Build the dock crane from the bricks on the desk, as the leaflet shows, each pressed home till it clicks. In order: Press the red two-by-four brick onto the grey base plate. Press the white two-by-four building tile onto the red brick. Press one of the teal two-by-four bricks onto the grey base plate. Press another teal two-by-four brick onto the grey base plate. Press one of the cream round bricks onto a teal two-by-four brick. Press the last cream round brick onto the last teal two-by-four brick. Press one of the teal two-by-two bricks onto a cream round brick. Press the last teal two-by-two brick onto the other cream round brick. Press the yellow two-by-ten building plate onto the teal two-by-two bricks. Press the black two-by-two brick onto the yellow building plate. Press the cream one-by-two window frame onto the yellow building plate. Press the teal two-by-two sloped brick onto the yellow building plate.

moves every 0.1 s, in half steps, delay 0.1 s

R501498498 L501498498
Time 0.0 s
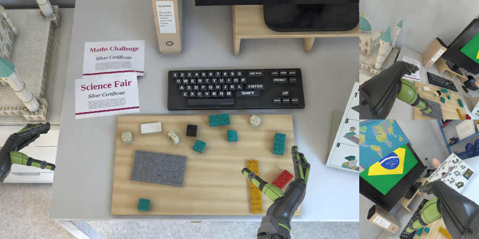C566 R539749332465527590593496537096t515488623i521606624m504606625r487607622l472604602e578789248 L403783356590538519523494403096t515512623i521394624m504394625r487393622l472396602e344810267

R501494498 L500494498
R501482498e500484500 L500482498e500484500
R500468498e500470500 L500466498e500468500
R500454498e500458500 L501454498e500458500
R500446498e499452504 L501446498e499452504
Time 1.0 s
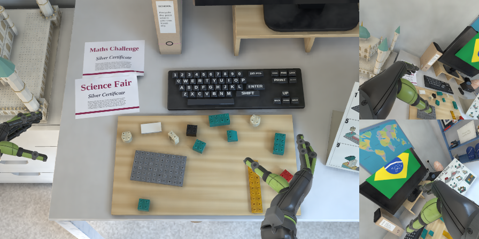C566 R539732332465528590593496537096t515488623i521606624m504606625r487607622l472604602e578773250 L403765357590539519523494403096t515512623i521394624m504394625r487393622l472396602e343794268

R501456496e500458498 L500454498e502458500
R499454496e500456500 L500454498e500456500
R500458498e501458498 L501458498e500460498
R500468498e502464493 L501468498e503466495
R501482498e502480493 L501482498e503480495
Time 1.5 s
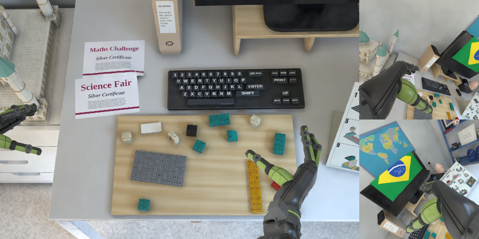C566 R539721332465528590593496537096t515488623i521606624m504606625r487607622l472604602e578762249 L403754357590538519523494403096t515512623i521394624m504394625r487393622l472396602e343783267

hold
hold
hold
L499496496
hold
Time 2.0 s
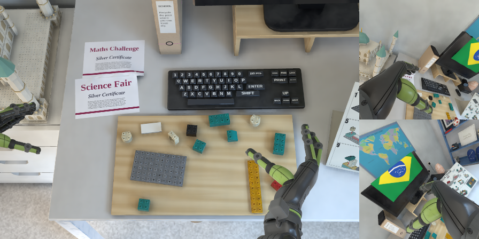C566 R539720332465528590593496537096t515488623i521606624m504606625r487607622l472604602e578759248 L403753357590538519524494403096t515512623i521394624m504394625r487393622l472396602e344781267

B505501505
B516502516
R500500502 B529504529
B540506539
B546508545
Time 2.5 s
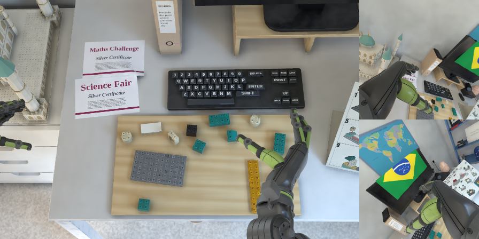C566 R533719344460527588591496542096t515488623i521606624m504606625r487607622l472604602e577759260 L396753360589538525529495405096t515512623i521394624m504394625r487393622l472396602e342781268

B547508546
B541507540
B530505530
B517502517
hold
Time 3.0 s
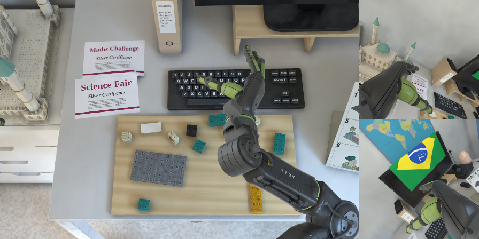C566 R514720378448528581584497555096t515488623i521606624m504606625r487607622l472604602e570759301 L376754374585538537543493410096t515512623i521394624m504394625r487393622l472396602e336781273

hold
hold
hold
hold
hold
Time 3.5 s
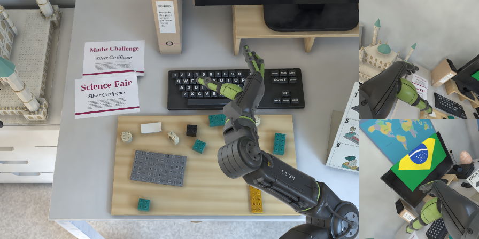C566 R514720377448527581583496555096t515488623i521606624m504606625r487607622l472604602e570759303 L376753373584538537543494410096t515512623i521394624m504394625r487393622l472396602e336781273

hold
hold
hold
hold
Rm500499500
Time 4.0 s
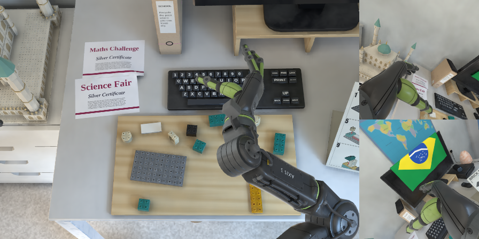C566 R514720377448528581583496555096t515488623i521606624m504606625r487607622l472604602e570759303 L376753373584538537543494410096t515512623i521394624m504394625r487393622l472396602e336781273

Ri498500500m500485500r500492501l500499501
Ri496500500m500453485r500462496l502480507
Ri495500500m501446465r502438471l505448498
Rm502460454r502448450l507438471
Ri498500500m502484466r503476452l505461452
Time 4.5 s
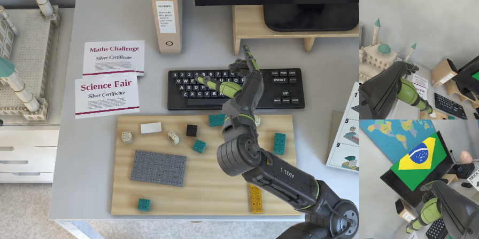C566 R514720377448528581583496555076t515488623i517605624m505553600r488551604l475563606e570759303 L376753373584538537543494410096t515512623i521394624m504394625r487393622l472396602e336781273

Rl502488465
Rm501499495l500501484
hold
R502512498t500511501i500489501r500500499l500501497
R504534496500502500500
